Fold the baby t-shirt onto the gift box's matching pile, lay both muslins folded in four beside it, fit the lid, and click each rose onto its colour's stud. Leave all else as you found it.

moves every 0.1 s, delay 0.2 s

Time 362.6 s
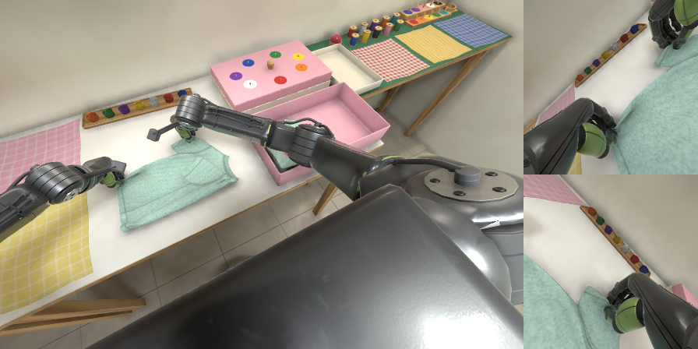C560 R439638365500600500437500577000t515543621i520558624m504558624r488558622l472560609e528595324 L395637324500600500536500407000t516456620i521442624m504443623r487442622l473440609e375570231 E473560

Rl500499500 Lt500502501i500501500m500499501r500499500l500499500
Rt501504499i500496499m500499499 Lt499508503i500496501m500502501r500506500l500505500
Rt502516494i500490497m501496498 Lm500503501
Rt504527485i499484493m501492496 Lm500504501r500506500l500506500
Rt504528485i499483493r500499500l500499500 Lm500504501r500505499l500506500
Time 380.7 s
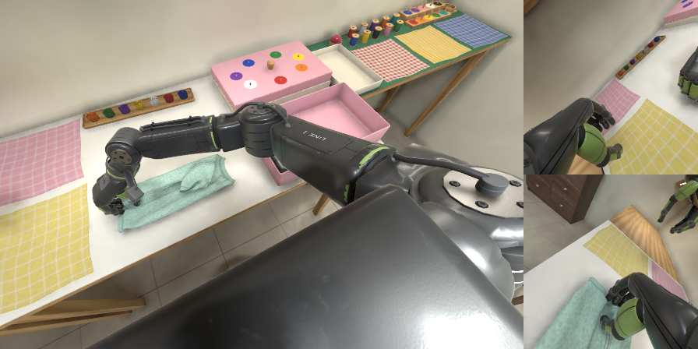C560 R407636304499600500411499454026t515527624i521567625m503568625r487568622l472570609e502578322 L348598284499600509521509403035t515479624i521428626m504428626r487428622l472426610e376549183 E473560

R503503501t504531487i499483494m501491497
Rt503522490r500498500l500498500
Rt503520490i500487496m500493499l500497500
R502502500t503519491r500497500
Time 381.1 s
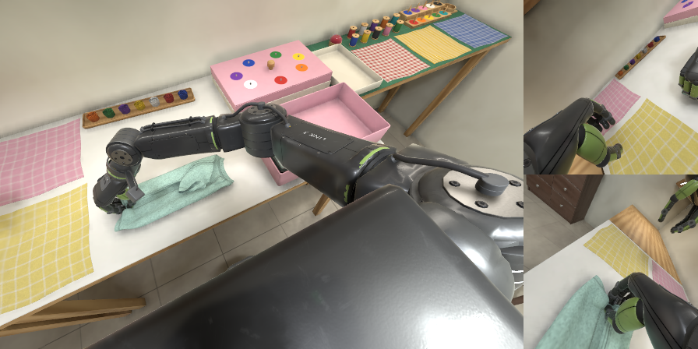C560 R407637304499600500411499454001t516545619i520559623m504562623r487563622l472565609e502579321 L348599284499600509521509403035t515479624i521428626m504428626r487428622l472426610e376549183 E473560

R502503500t502516493i500487496r500497500l500497500
Rt501511495i500490497m500495499r500496500l500497500
Rt501510496l500497500
Rt501508497i500492498m500496499
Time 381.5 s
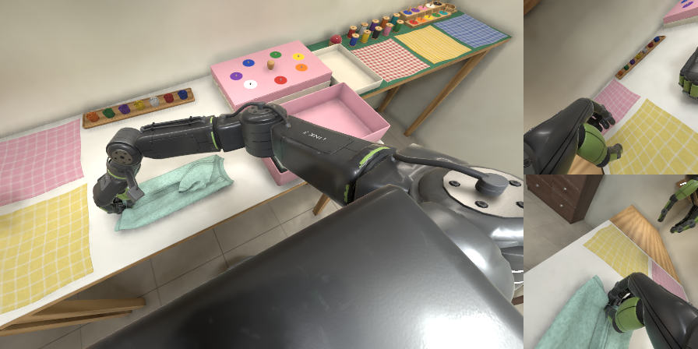C560 R407637305499600500411499454000t516545620i521559624m504561624r487559622l472561609e502579322 L348598283499600509521509403035t515479624i521428626m504428626r487428622l472426610e376549183 E473560

Rt502518491i499486495m500493497
Rt503526486i499482493m500491497r500499500
R503503500t503527485
Ri499481492l500499500
Rt503527485m501490496r500498500l500498500
Rt503527484i499480492
hold
Rt503528484m500489496r500499499l501499500
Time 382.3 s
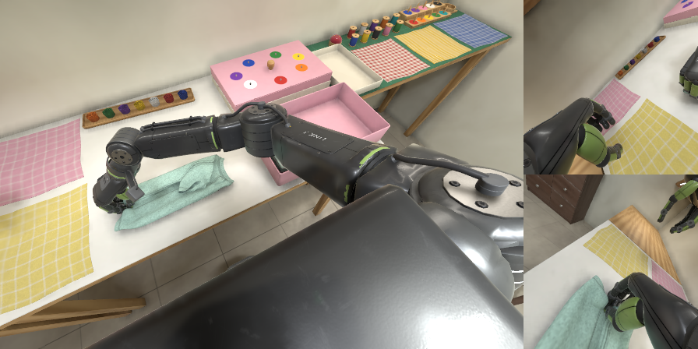C560 R407637305499600500411499454000t517545621i521559625m504560625r487556622l472558609e502579322 L348598283499600509521509403035t515479624i521428626m504428626r487428622l472426610e376549183 E473560

Rr500499499
Ri494481492r500498500l500499500
Rm501489495l500499500
R501499500500500500500t504528483i496480491l500499500
R502500501t505529483i499478490
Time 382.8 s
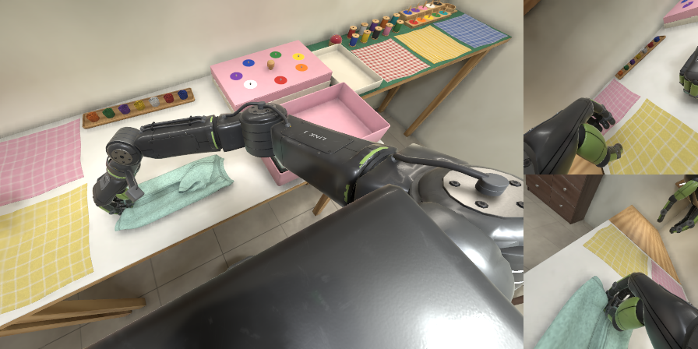C560 R407636305499600500411499454000t517545621i525557625m503559625r487554621l473556609e502579322 L348598284499600509521509403035t515479624i521428626m504428626r487428622l472426610e376549183 E473560

R503501501m501489495l500499500
R504498500i493481491r500499500
R504494500499500501500m501489495l500499500
R504491500499500502500i493482492
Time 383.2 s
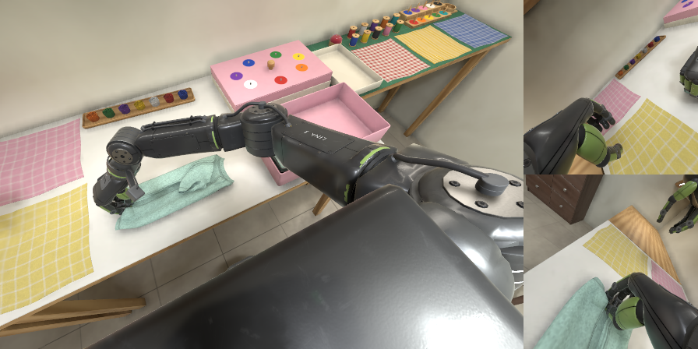C560 R407636305499600500411499454000t516548620i526556625m503558625r487553622l472555609e503579322 L348599283499600509521509403035t515479624i521428626m504428626r487428622l472426610e376549183 E473560

R504489501499500502500t505525485i491485493m502488495r500499500l500499500
R505486502499500503500
R506485501498500503500t505525485m502487494
R508484502498500503500i494482492r500499499l500499500
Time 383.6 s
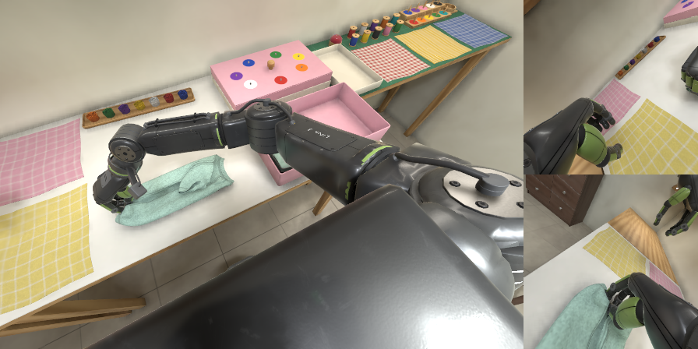C560 R408634305497600499411497454000t515550619i528553624m503559626r487552622l472554609e505578324 L348598283499600509521509403035t515479624i521428626m504428626r487428622l472426610e376549183 E473560

R509483503498500503500
R511483505497500504500
R513483505497500504500i497480490m501485493r500499500
R515483506497500504500
